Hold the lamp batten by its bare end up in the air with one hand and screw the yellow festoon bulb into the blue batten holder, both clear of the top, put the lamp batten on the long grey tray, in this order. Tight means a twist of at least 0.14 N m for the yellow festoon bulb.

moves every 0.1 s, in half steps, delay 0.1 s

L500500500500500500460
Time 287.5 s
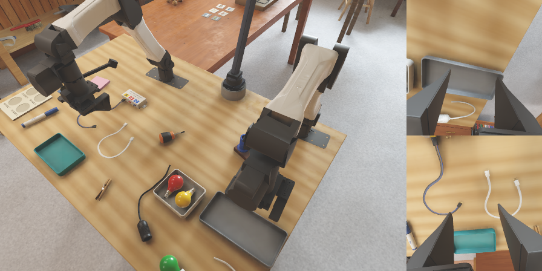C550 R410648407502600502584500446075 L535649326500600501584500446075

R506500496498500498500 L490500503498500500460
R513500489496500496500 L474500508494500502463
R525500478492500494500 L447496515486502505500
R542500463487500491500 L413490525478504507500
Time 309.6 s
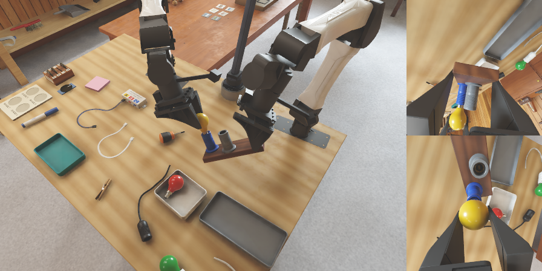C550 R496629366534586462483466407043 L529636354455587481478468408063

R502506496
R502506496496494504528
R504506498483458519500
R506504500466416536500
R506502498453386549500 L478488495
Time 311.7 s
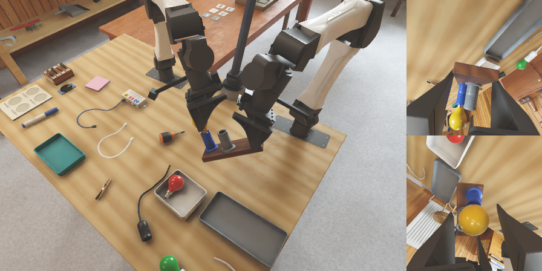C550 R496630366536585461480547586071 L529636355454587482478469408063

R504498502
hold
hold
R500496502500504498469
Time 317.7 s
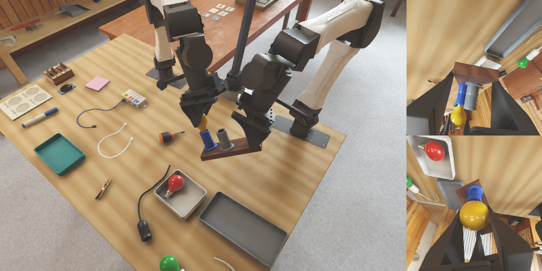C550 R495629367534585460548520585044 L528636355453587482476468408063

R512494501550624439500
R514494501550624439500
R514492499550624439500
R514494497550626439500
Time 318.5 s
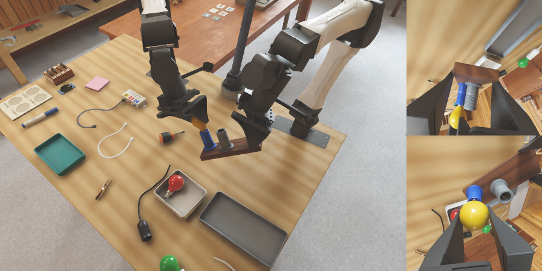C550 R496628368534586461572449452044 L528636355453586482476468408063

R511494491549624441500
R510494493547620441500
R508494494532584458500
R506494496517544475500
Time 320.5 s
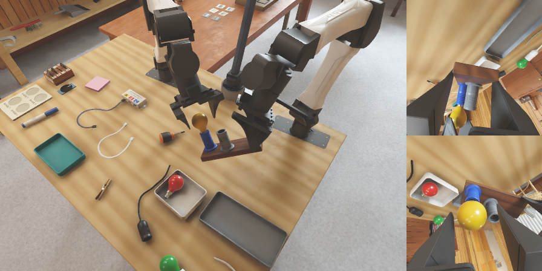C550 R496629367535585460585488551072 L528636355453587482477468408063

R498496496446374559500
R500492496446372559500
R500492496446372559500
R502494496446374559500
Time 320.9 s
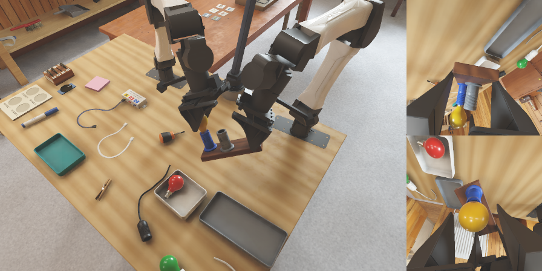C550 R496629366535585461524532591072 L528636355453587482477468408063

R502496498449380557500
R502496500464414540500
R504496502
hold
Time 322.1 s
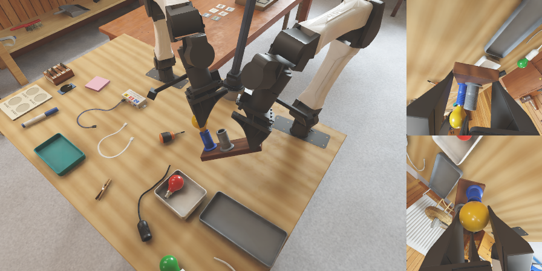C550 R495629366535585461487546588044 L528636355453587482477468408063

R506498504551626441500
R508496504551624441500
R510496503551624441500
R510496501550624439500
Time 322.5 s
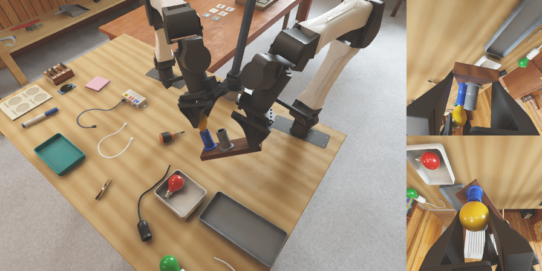C550 R495630367534585460563511577044 L528636355453586482476468408063

R512494499550624439500
R512494499550626439500
R512492497550626439500
R512494495550626439500
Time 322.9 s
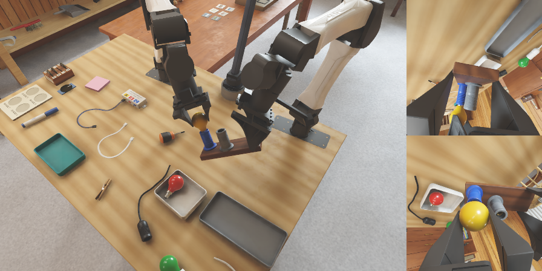C550 R495630367534585460594468512044 L528636355453586482476468408063

R512494495550624439500
R512494493548624439500
R512494493549624441500
R510494493549626441500
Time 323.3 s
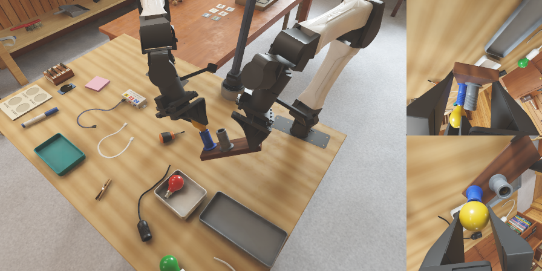C550 R496629367535585461558448438044 L528636355453586482477468408063

R510494493547618443500
R508494494532584458500
R506496494517544475500
R506496496503516490500
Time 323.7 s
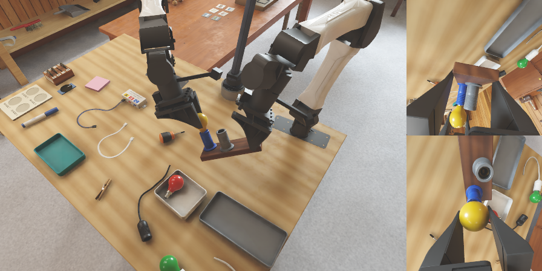C550 R496629367534586461488463408044 L528636355453586482477468408063

hold
hold
R506494500481458517528
R506496500464416536500
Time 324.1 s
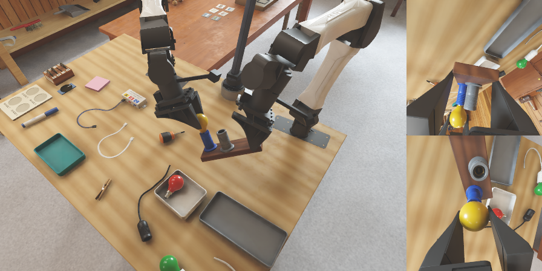C550 R497629366534585461481466408044 L528636355453586482477468408063

R506496500451384551500
R502502500447376557500
R496506502447374559500
R498508502448372561500
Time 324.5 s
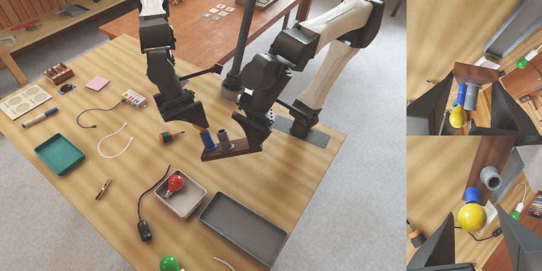C550 R497628366535584460541447425072 L528636355453587482477468408063

R498506500448372561500
R498504498450374561500
R496504498450374561500
R496504498448374561500
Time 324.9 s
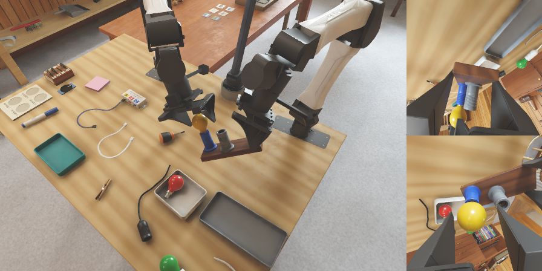C550 R497629367535584460591459494072 L528636355453587482477468408063

R496502498448372561500
R498500496447374559500
R498498496447374559500
R498494498446372559500
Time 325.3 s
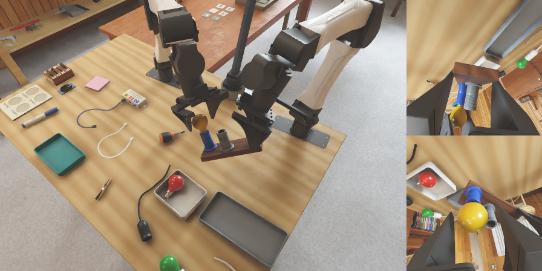C550 R496630366535585460574501567072 L528636355453587482477468408063

R500492496446372559500
R502492496447374559500
R502494496446372559500
R502496498449380557500
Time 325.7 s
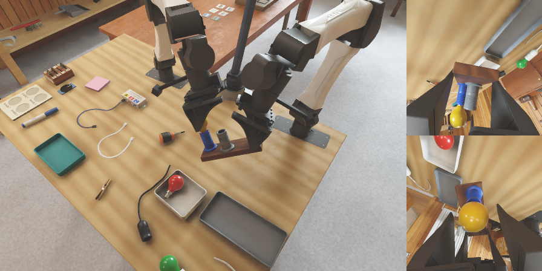C550 R496630366535585460503541591072 L528636355453587482477468408063

R502496502462414540500
R506496502479452521500
hold
hold
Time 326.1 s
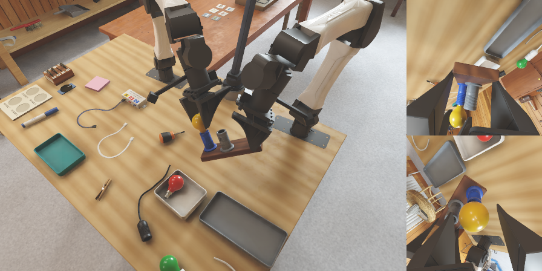C550 R496629365535585460446553565072 L528636355453587482477468408063

R500498502502504498468
R498498502506514494500
R498498502517544479500
R498498500530574464500
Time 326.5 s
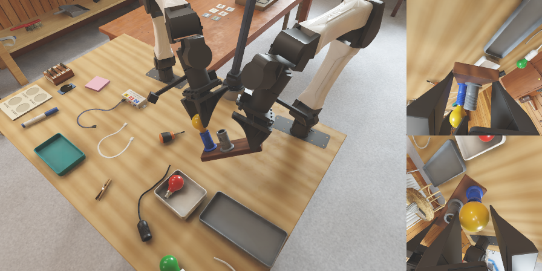C550 R496630366535585460446553566044 L528636355453586482477468408063

R498498500539598454500
R502498504543606451500
R504498504543606449500
R506498504543606449500
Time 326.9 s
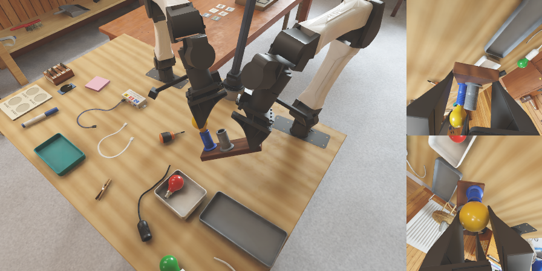C550 R495630366535585460497543590044 L528636355453586482477468408063

R508498504543606449500
R508496504543608447500
R510496503543608447500
R510496501543606447500
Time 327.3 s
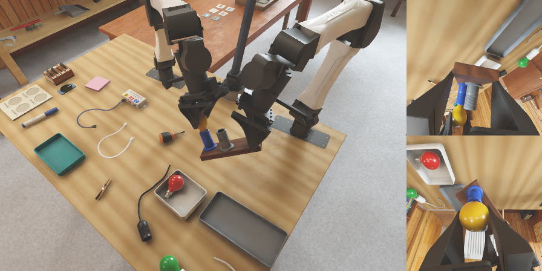C550 R495630367534585460562512578044 L528636355453586482476468408063

R510494501543606447500
R512494499541602449500
R512494497528572462500
R510494497515538479500
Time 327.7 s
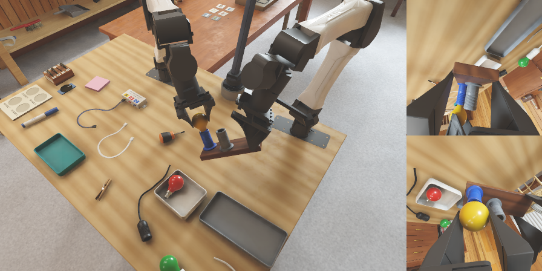C550 R495630367534585460593475525044 L528636355453586482476468408063

hold
hold
R510496497515540477500
R512496497532580458500
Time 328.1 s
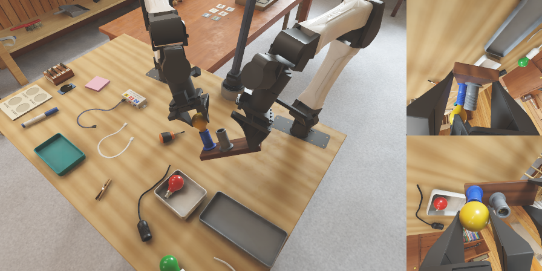C550 R496630367534586460594467508044 L528636355453586482476468408063

R516494497543610445500
R514494495547618441500
R512494493547622441500
R511494491547618443500
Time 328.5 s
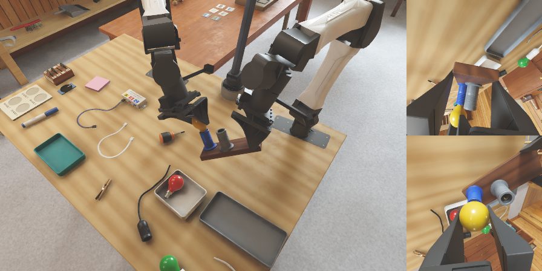C550 R496630367534585461572450453044 L528636355453586482476468408063

R500500500498496502500 L500500500500500500500
hold
hold
hold
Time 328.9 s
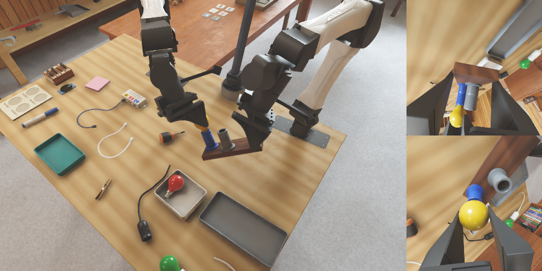C550 R497631368534586462556449434043 L529637355455588483475469408063

hold
R500490496505522488500
R500490496515546479500
R502490496515546479500
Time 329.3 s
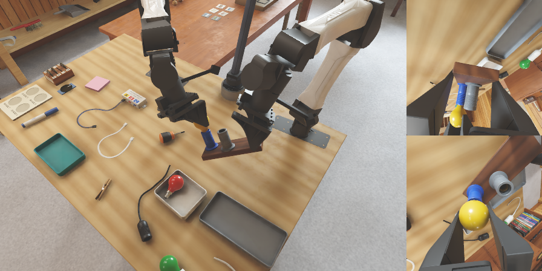C550 R496631368534586462557449436043 L529637355455587483475469408063

hold
hold
hold
R500488496500508494531
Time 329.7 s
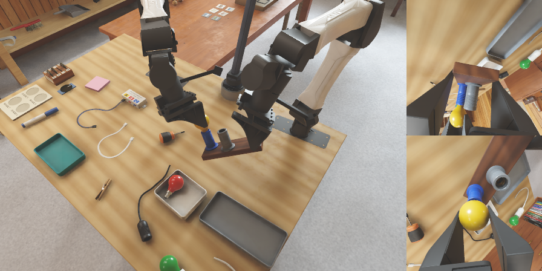C550 R496631368533586462542451424043 L529637355455587483475469408063

R498484496 L494498494
R490474501 L497502488
R480462505498506498500 L499502482
R458446505496510498500 L502488462496500504500
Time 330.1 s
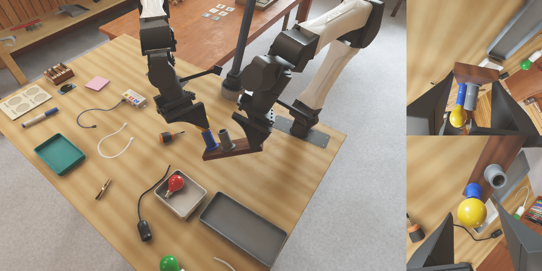C550 R496630368533586462540451423074 L530638355455588484475470408063

R434438500494516496500 L504470442492504506500
R411444491494522496500 L507444419492510504500
R401458484496526498500 L508426399492516504500
R411478483498522498500 L505430383494524502500
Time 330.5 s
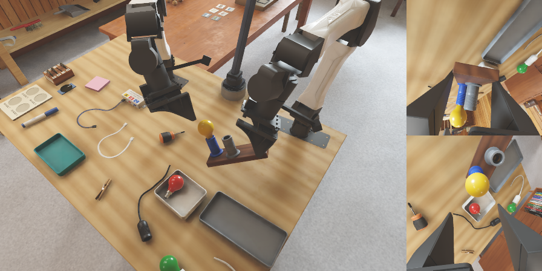C550 R486622368531585457533448421074 L532636348457589484473470408063

R431494486500518498500 L500452374498530502500
R455508489 L492486370504534500500
R473516492502508500500 L486514369506532502500
R482520493 L482538373508526504500
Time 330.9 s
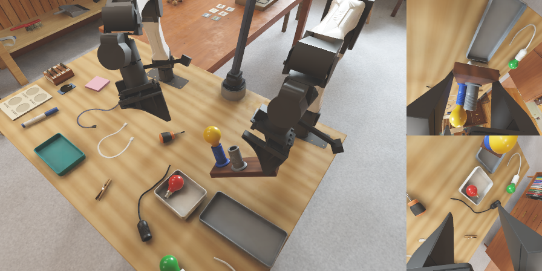C550 R473620365526585454523448418074 L534629329457590492458472414063

R484520493504504500500 L483554379508522506500
R482516495504504500500 L484564399510516505500
R484512495502504500500 L487566423510512503500
R490506497 L491554452512506501500
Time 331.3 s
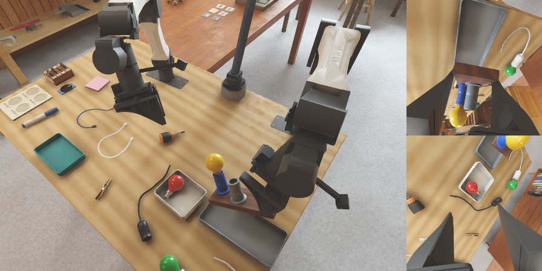C550 R470622364525585454521449417074 L532638309457590503446477419063

L492538474510504501500
L493518488
L492504496
hold
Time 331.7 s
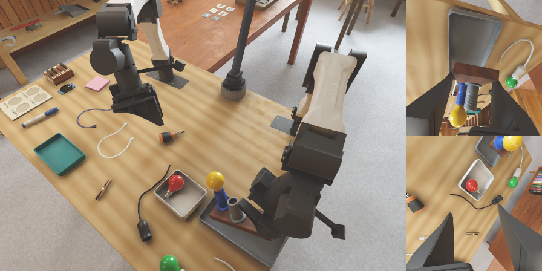C550 R469622364525585454520449417074 L532647303459591510443484419063

hold
L492498498502500504506
L490506499504500504500
R496506498 L488520501508502504500
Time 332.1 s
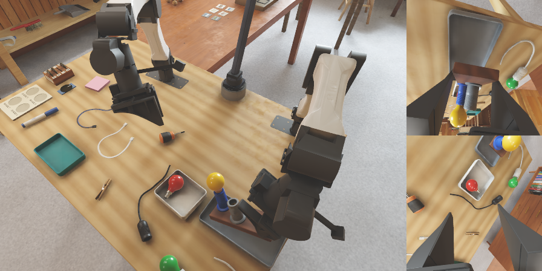C550 R469622364525585454520449417074 L532648303460591511443485419063

L486530503512502503500
L486538501514502503500
L488542501514502503500
L490542499512502503500
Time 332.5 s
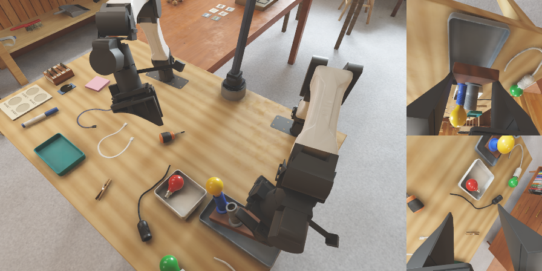C550 R469622364525585454520449417074 L531655303461590518443491419064

L494540496510502503500
L500544492506502504500
L506552492504502502500
L505556490504502502500
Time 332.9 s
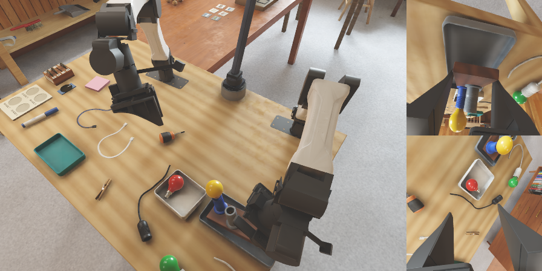C550 R469622364525585454520449417074 L531662302459588523442495419064

L506556492
L504546494502502502500
L502536494
hold
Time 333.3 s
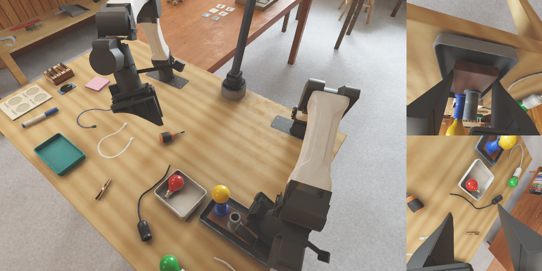C550 R469622364525585454520449417074 L532669301459587525442496419064

hold
hold
L500508496498500500511
hold
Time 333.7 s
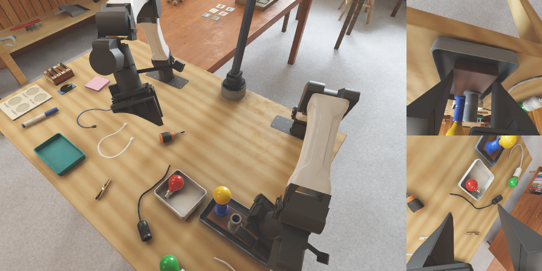C550 R469622364525585454520449417074 L531670301459587525442496419064

hold
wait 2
L502496498
L502482498
L504456496496502502500
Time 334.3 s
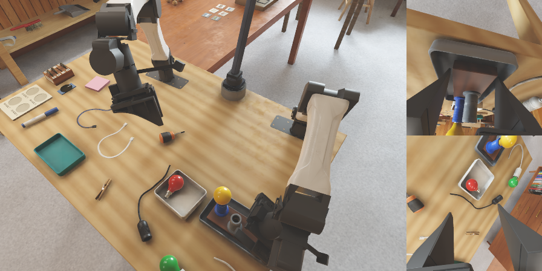C550 R469622364525585454520449417074 L532671301458587525442496419075

L508430492490502505500
L515406487480500507500
L519392483473500512500
L519400483473500512500
